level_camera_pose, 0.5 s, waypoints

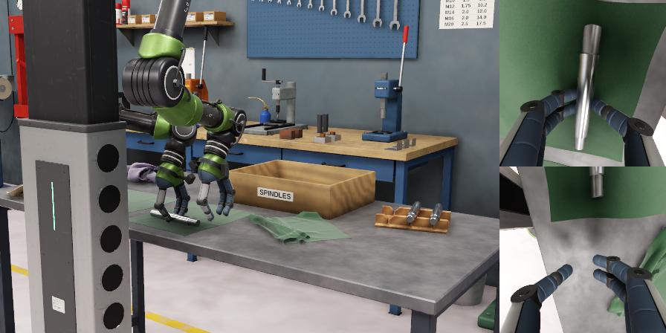R -83 391 1559, 6 99 8, 61 -10 79, 29, tips 0 -24 145, 12 23 147, -12 22 146. L -213 439 1711, 6 99 9, -61 11 -78, 18, tips 0 20 144, 12 -15 146, -12 -15 146. Base. Camera 458, 0 17 99, 100 0 0
R479598640506599508561490579029t500500500i500500500m500500500 L447610678506599509439511422018t500500500i500500500m500500500 B500500500

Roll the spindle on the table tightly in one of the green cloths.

L447610678506599508439511422024t500504500i500496500m500496500
